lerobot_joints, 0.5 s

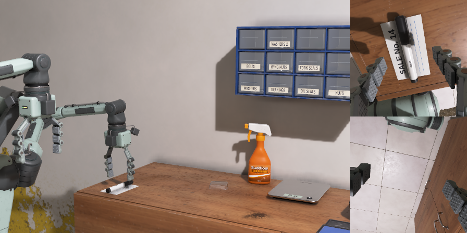R joints 145 16 -92 95 -36 98 -98, 331 37 230, 0 0 -100, 0 100 0, 116. L joints 63 132 -48 122 113 -97 -96, 219 529 54, 1 7 -100, 100 -5 0, 80. Torso joints 236. Camera 1285 -893 533, -50 85 -15, 86 51 0
{"right_j1.pos": 145.4, "right_j2.pos": 16.1, "right_j3.pos": -91.9, "right_j4.pos": 94.7, "right_j5.pos": -35.5, "right_j6.pos": 98.2, "right_j7.pos": -98.2, "right_grip.pos": 100, "left_j1.pos": 63.4, "left_j2.pos": 132.5, "left_j3.pos": -48.0, "left_j4.pos": 121.9, "left_j5.pos": 112.8, "left_j6.pos": -97.4, "left_j7.pos": -95.6, "left_grip.pos": 69, "t1.pos": 235.5}

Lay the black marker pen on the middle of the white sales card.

{"right_j1.pos": 145.3, "right_j2.pos": 16.0, "right_j3.pos": -92.0, "right_j4.pos": 94.9, "right_j5.pos": -35.6, "right_j6.pos": 98.0, "right_j7.pos": -98.1, "right_grip.pos": 100, "left_j1.pos": 57.4, "left_j2.pos": 132.5, "left_j3.pos": -34.7, "left_j4.pos": 114.2, "left_j5.pos": 119.2, "left_j6.pos": -105.4, "left_j7.pos": -96.9, "left_grip.pos": 70, "t1.pos": 236.7}
